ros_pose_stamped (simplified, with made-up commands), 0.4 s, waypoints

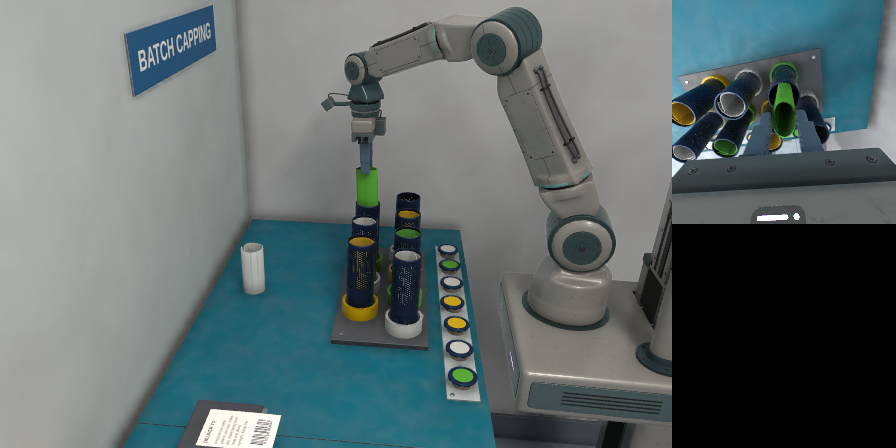R 485 -252 280, -5 1 -100, -6 -100 -1, 29. Base. Camera 369 1061 756, 13 -89 -43, -99 -14 0
pose: {position: {x: 0.4845, y: -0.2516, z: 0.2796}, orientation: {x: -0.999, y: 0.032, z: 0.025, w: 0.003}}
gripper: {position: 0.0291}
base: {forward: 0.0000, left: 0.0000, turn_left: 0.000}

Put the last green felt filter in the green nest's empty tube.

pose: {position: {x: 0.4798, y: -0.2508, z: 0.2121}, orientation: {x: -1.000, y: 0.031, z: 0.004, w: 0.004}}
gripper: {position: 0.0253}
base: {forward: 0.0001, left: 0.0000, turn_left: 0.000}
